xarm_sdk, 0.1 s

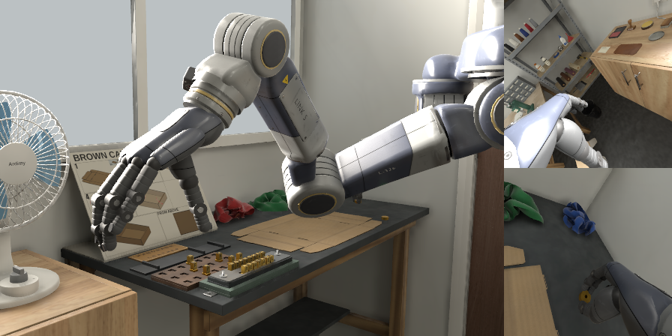R 216 -858 51, 0 0 -100, 16 -99 0, 17, tips 15 30 124, 24 61 125, 7 63 125, -10 40 59, -21 39 54. L 522 456 264, 0 0 -100, -77 -64 0, 96, tips 15 12 123, 21 -106 124, 4 -106 125, -13 -107 122, -28 -104 102. Base. Camera 337 976 406, 15 -98 -13, -99 -15 1
right.set_servo_cartesian([216.3, -858.1, 50.9, -180.0, 0.1, 9.2])
right.set_gripper_position(152)
right.move_thumb(15.3, 29.6, 124.2)
right.move_index(23.6, 60.9, 125.1)
right.move_middle(6.7, 62.6, 125.1)
right.move_ring(-9.8, 40.0, 59.4)
right.move_little(-21.2, 39.1, 54.0)
left.set_servo_cartesian([521.9, 455.5, 263.8, -179.9, 0.2, -50.1])
left.set_gripper_position(850)
left.move_thumb(15.1, 12.0, 123.1)
left.move_index(21.1, -105.7, 124.2)
left.move_middle(4.0, -106.2, 125.3)
left.move_ring(-12.5, -106.9, 121.5)
left.move_little(-28.1, -104.4, 102.2)
base.move(0.0, 0.0, 0.0)

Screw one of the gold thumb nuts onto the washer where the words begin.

right.set_servo_cartesian([229.4, -829.2, 70.4, -179.9, -0.1, 17.1])
right.set_gripper_position(22)
right.move_thumb(16.0, 37.8, 122.2)
right.move_index(22.6, 57.6, 123.9)
right.move_middle(6.5, 58.4, 123.4)
right.move_ring(-9.8, 40.5, 57.7)
right.move_little(-21.0, 40.0, 52.7)
left.set_servo_cartesian([521.7, 455.9, 263.7, -180.0, 0.1, -50.1])
